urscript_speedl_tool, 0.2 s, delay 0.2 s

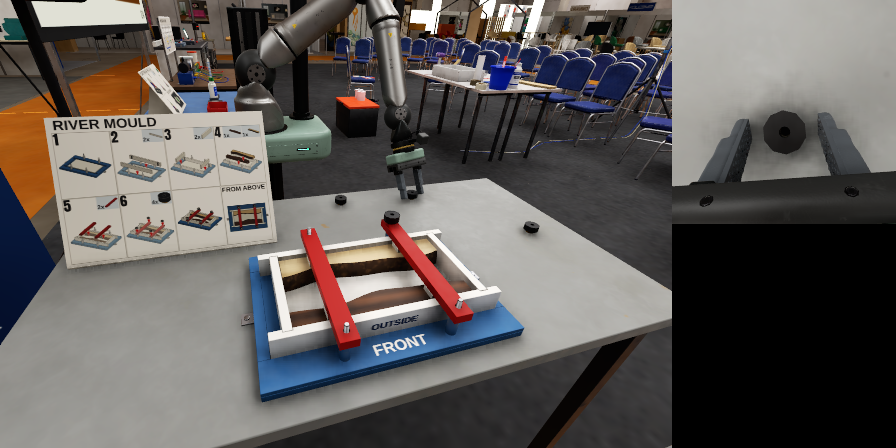R 238 418 848, 25 89 -38, -84 0 -55, 55. Base. Camera 437, 1 53 85, 100 -3 0

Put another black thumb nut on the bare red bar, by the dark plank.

speedl(in_tool([0.000, -0.002, 0.001, 0.00, 0.00, 0.00]), a=5)
rq_move(206)
set_base([0.000, 0.000, 0.00])
